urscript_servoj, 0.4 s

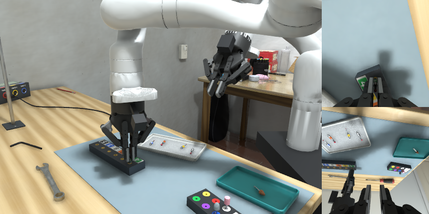R joints -58 43 -106 132 71 35 140, 412 -140 193, 42 49 -76, -77 64 0, 15. L joints 46 68 49 35 -44 88 -133, 628 -63 56, 0 0 -100, 93 37 0, 6. Camera 558 489 333, -1 -96 -29, -100 1 0
servoj([-1.0054, 0.7523, -1.8524, 2.3035, 1.2349, 0.6051, 2.4454]) # right
rq_move(210) # right
servoj([0.8083, 1.1790, 0.8547, 0.6071, -0.7704, 1.5370, -2.3139]) # left
rq_move(239) # left

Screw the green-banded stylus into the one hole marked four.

servoj([0.7400, 1.1330, 0.5340, 0.6093, -0.4791, 1.4699, -1.9056]) # left
rq_move(255) # left
